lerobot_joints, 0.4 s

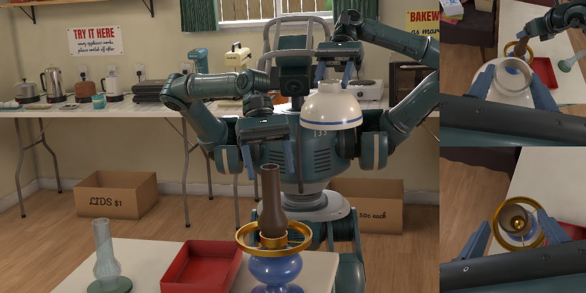R joints 136 18 -113 73 -65 68 -147, 580 -53 299, 54 18 -82, 32 -95 1, 76. L joints 152 40 -81 109 -73 87 -120, 341 87 439, 77 -27 -58, -33 -94 0, 57. Torso joints 251. Base. Camera 1825 34 725, -95 -15 -28, -13 99 -8
{"right_j1.pos": 136.2, "right_j2.pos": 17.6, "right_j3.pos": -113.2, "right_j4.pos": 73.4, "right_j5.pos": -65.5, "right_j6.pos": 67.8, "right_j7.pos": -146.6, "right_grip.pos": 69, "left_j1.pos": 152.2, "left_j2.pos": 40.1, "left_j3.pos": -80.9, "left_j4.pos": 109.3, "left_j5.pos": -73.3, "left_j6.pos": 86.8, "left_j7.pos": -120.1, "left_grip.pos": 52, "t1.pos": 251.1, "forward.pos": 0.0, "left.pos": 0.0, "turn_left.pos": 0.0}

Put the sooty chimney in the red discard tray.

{"right_j1.pos": 134.9, "right_j2.pos": 17.1, "right_j3.pos": -113.4, "right_j4.pos": 72.5, "right_j5.pos": -66.1, "right_j6.pos": 67.0, "right_j7.pos": -147.0, "right_grip.pos": 50, "left_j1.pos": 152.3, "left_j2.pos": 40.1, "left_j3.pos": -80.9, "left_j4.pos": 109.3, "left_j5.pos": -73.3, "left_j6.pos": 86.8, "left_j7.pos": -120.0, "left_grip.pos": 43, "t1.pos": 251.2, "forward.pos": -0.2, "left.pos": 0.1, "turn_left.pos": 0.0}
